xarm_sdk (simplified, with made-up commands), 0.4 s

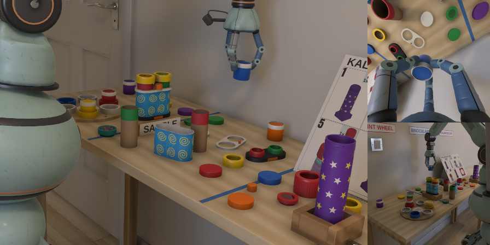R 502 -129 199, 1 -1 -100, 93 36 1, 33, tips 0 -29 146, 10 6 144, -28 17 146. Base. Camera -523 -990 451, 66 68 -30, 73 -68 6
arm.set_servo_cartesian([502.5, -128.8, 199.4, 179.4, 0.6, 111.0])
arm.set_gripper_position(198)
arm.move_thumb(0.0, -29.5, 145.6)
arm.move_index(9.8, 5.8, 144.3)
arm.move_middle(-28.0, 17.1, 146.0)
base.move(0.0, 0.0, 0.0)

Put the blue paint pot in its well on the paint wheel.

arm.set_servo_cartesian([474.0, -33.7, 207.3, 179.5, 0.2, 111.0])
arm.set_gripper_position(110)
arm.move_thumb(0.0, -9.9, 137.4)
arm.move_index(-9.3, -5.2, 131.3)
arm.move_middle(-2.9, 0.3, 133.1)
base.move(-0.1, 0.0, 0.0)
